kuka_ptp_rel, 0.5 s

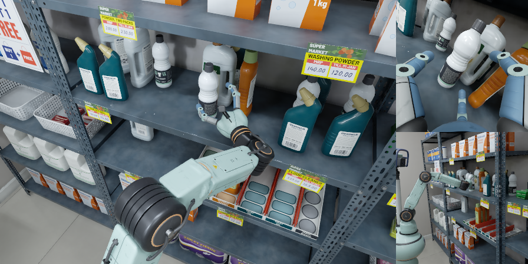R joints 22 21 89 -78 -70 154, 657 -14 499, 71 70 1, 70 -71 0, 115, tips 0 -66 147, 57 32 147, -57 33 147. Torso joints 313. Base. Camera -43 -255 1071, 66 30 -69, 41 -91 0

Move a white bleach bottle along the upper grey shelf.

PTP_REL {A1 -5.15, A2 5.05, A3 -8.79, A4 0.06, A5 6.23, A6 3.05}
GRIP(114.8)
